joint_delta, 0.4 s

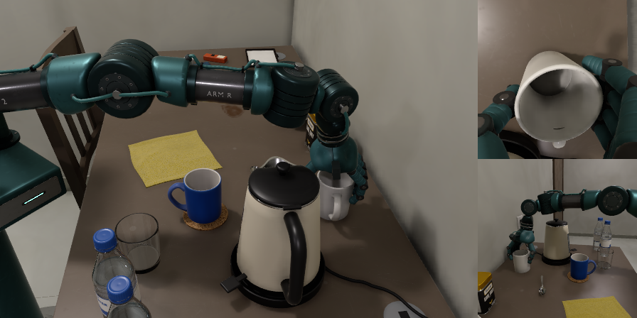R joints -34 73 29 -24 66 24, 676 530 70, 5 24 -97, 83 53 17, 72, tips 0 -48 144, 35 33 146, 12 42 147, -12 42 147, -35 33 146. Camera 959 -170 666, -50 64 -58, 79 62 0

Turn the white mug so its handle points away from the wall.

R502499483482516518485t500518498i500496500m500487499r500486499l500496500
